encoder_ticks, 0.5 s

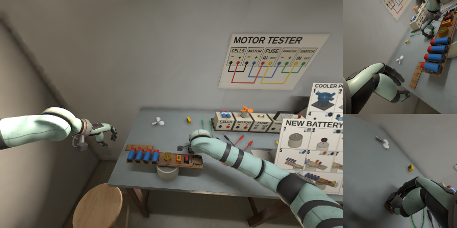R joints 54 30 -55 96 51 -96 95, 532 -60 849, 0 0 -100, 100 1 0, 21, tips 13 23 104, 18 57 105, 4 57 105. L joints 61 97 -61 129 86 -50 47, 435 288 991, 0 0 -100, -91 42 0, 22, tips 13 -22 104, 17 -56 106, 4 -56 105. Torso joints 259. Base. Camera 139 9 1397, 77 7 -64, 8 -100 -1
2658,2384,1425,3141,2633,950,3128,21,13,23,104,18,57,105,4,57,105,2739,3156,1348,3514,3022,1483,2582,22,13,-22,104,17,-56,106,4,-56,105,259,0,0,2048

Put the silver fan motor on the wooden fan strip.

2712,2403,1469,3200,2750,830,3172,6,15,40,99,18,45,102,4,50,103,2739,3157,1349,3514,3023,1482,2582,22,13,-22,104,17,-56,106,4,-56,105,259,0,0,2048
